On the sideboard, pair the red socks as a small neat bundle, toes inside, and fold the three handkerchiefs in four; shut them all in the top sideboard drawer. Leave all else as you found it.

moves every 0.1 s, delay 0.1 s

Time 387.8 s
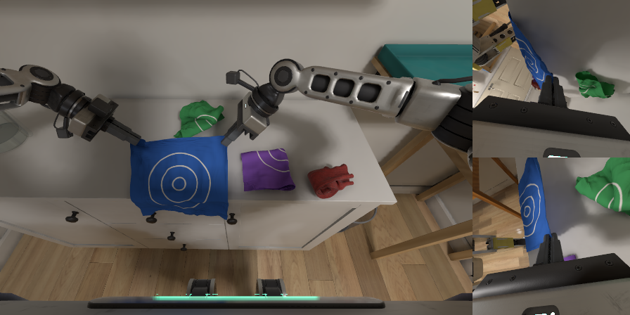C554 R494598333438578488503518598002e587547298 L437599335572568486503517598002e385531277 E500554

R501501527e484500506 L500502527e516514519
R500501517e489502504 L501501517
Re497500501
hold
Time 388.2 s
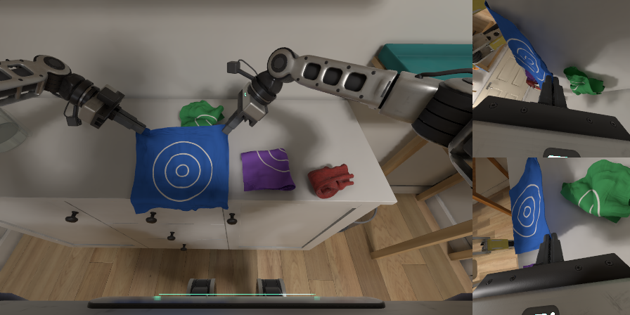C554 R494599343438578488503518598002e581547300 L438599344572568486503517598002e391536284 E500554

hold
hold
hold
hold
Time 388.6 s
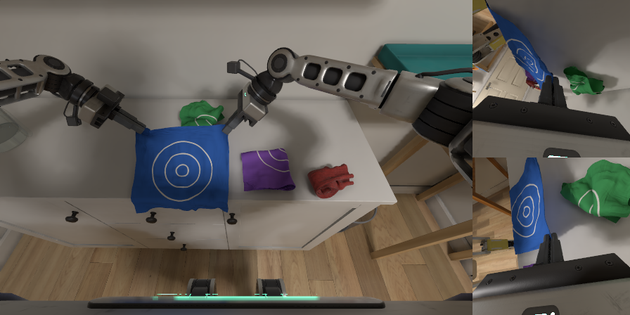C554 R494599342438578488504517598002e581546300 L438599344572568486502517599002e391536284 E500554

hold
hold
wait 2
R501501506 L500501507
R501501513 L500501513e511509510
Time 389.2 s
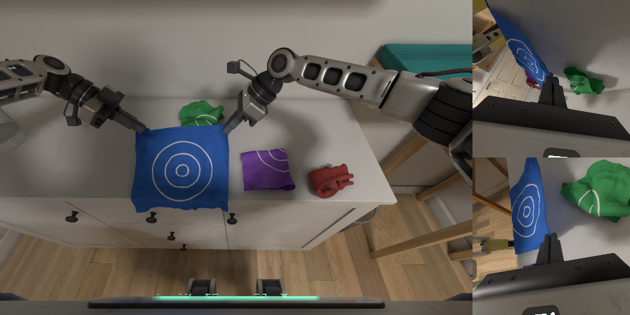C554 R494599342438578488504517598002e581546300 L438599344572568486502517599002e391536284 E500554

R500501516 L500502515
R500501514 L500502513
R500502505504500500500 L500502505504500500500
R500503496508500500500 L500502496508500500500
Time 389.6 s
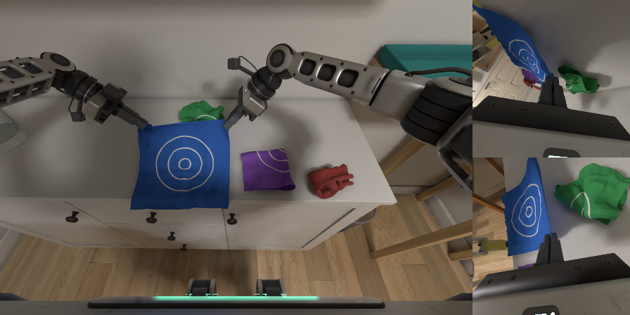C554 R494599348438578488503518598002e577547302 L438600350572568486503517598002e396539289 E500554

R500503491509501500500 L499502491509500500500
R500502490509500500500 L499502490509500500500
R500501486510500500500 L500502486510500500500
R500500482511500499500 L500500482511500500500
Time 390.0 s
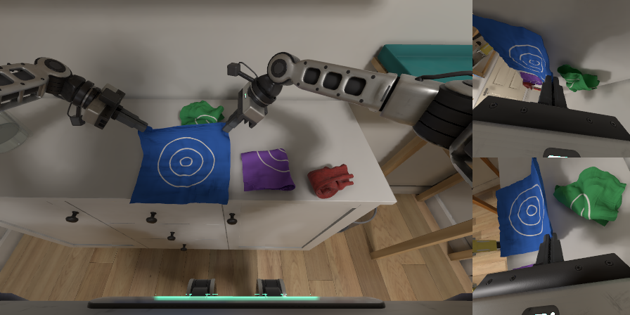C554 R494601345438579498504505600002e582547300 L437601347572569495503505600002e390539282 E500554

R500498479512500499500e518490495 L499498479512500500500
R500499479511500500500e517489495 L499498479512500499500
R499502480510500500500e513495495 L500502480510500499500
R499505481509500500500 L500505481508500500500
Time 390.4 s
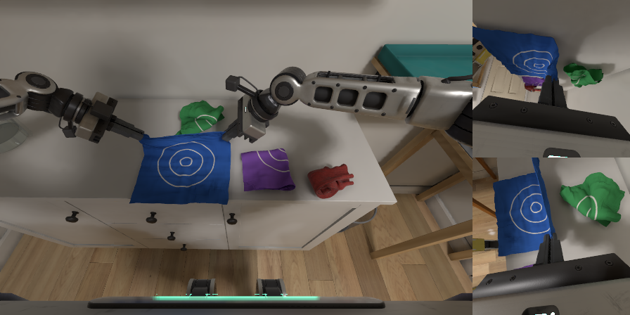C554 R494600337439578511504488599002e590544297 L437600339572569507503487599002e381537270 E500554

R499506481508500500500 L500507481508500500500
R500507481507500500500 L499507481508500500500
R500507480507499500500 L499507480508500500500
R500506482507500500500 L499506482507500500500
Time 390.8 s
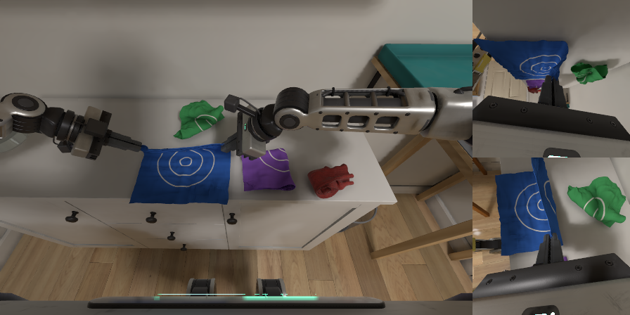C554 R494602329439577521504477597002e594545295 L437603330572567515502475597002e376536260 E500554

R500503489505500500500 L500503489
R500501497 L500501496
hold
hold
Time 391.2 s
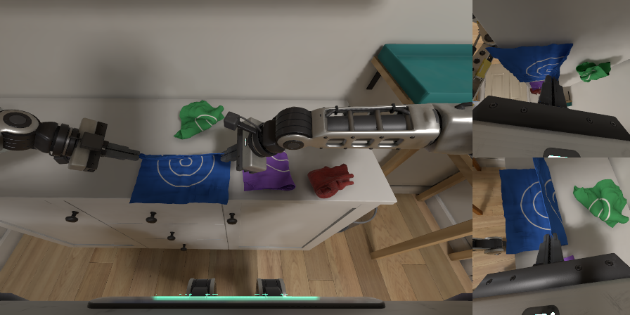C554 R494604324439575526503470595002e596548293 L437604325572566520502469595002e374536254 E500554

L500500500501500500500
R500500500
hold
hold
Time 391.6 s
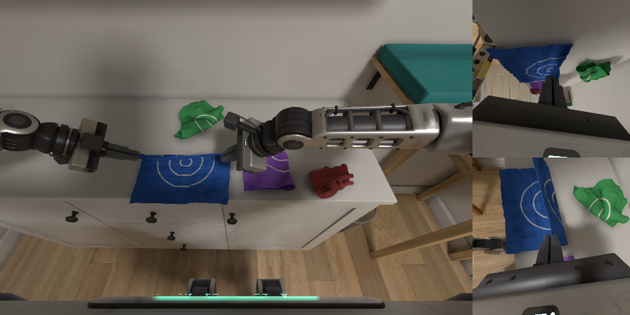C554 R494604324439575526503470595002e596548293 L437604325572566520502469595002e374536254 E500554

R499503494502500500500 L500503494501500500500
R499507488504500500500 L500507487503500500500
R499508485505500500500 L499508483504500499500
R499508485504500500500 L499508484505500499500
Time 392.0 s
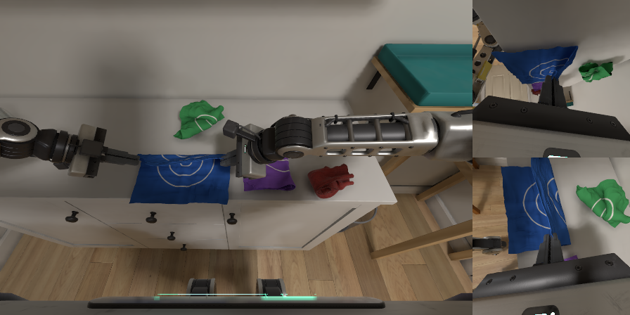C554 R493606320439574528503466594002e596550292 L437606322572565522502466594002e373535252 E500554

R499508485504500500500 L499508484505500500500
R499508486504500500500 L499508484504500500500
R499508486504500500500 L499508484504500500500
R499508485504500500500 L499509484504500500500
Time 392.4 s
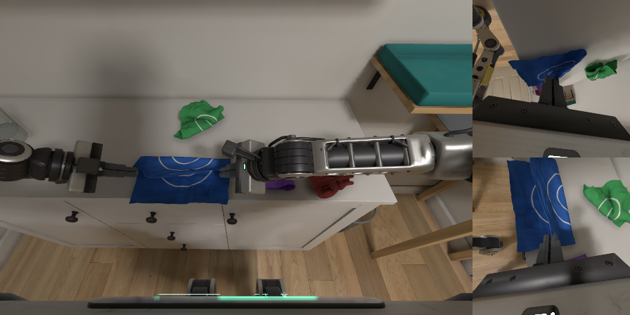C554 R493609314439572533503461592002e597556288 L436610315573563526502460592002e372534247 E500554

R500508486504500499500 L499509484504500500500
R500508486504500499500 L499509485504500500500
R499510486504500500500 L500509485504500500500
R499510485504500500500e500513491 L500509484503500500500
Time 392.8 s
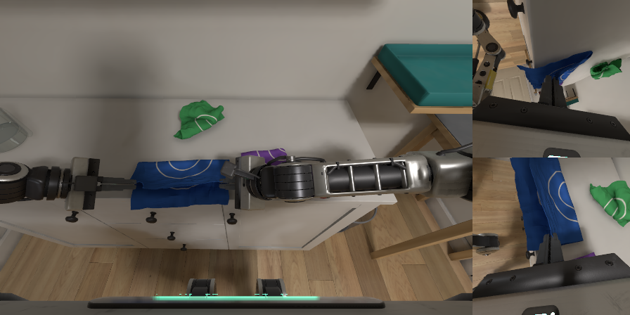C554 R493613308440571537503456590002e597562285 L436613308573562530502454589002e372533242 E500554

R500509486504500500500e499511491 L500509484504500500500
R500508487504500500500e500511491 L499509486504500500500
R500505492 L499506491
R500502497 L500502497
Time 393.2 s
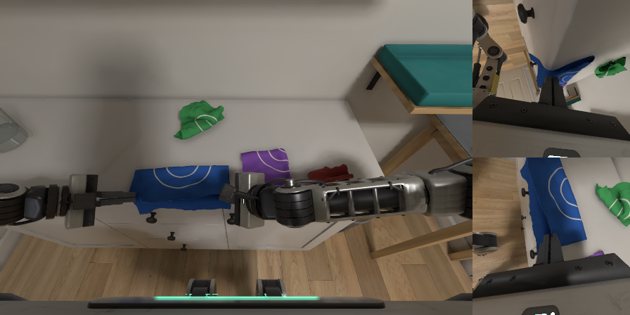C554 R492617302440569541503451587002e597567281 L436617302573560533502450587002e371533240 E500554

hold
hold
hold
hold
